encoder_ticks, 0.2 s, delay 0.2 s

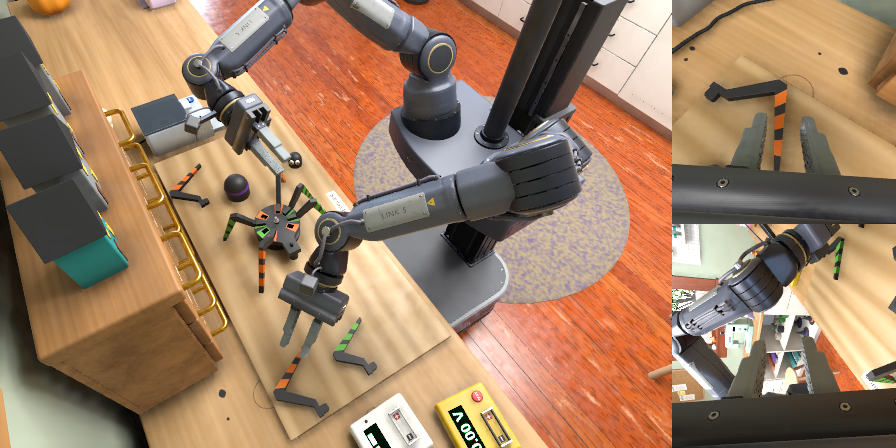R joints 8 48 18 62 -144 -84 -27, 568 -24 242, -22 91 -35, 30 -28 -91, 32. L joints 7 51 21 85 -103 52 -79, 691 239 75, 64 36 -68, 49 -87 0, 30. Torso joints 513. Base. Camera 769 497 821, -31 -49 -82, -85 53 0
2142,2600,2252,2755,413,1094,1736,32,2123,2625,2292,3012,881,2638,1144,30,513,0,0,2048

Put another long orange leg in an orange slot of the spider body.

2142,2600,2252,2755,413,1094,1736,32,2125,2633,2286,3007,871,2635,1153,30,513,0,0,2048
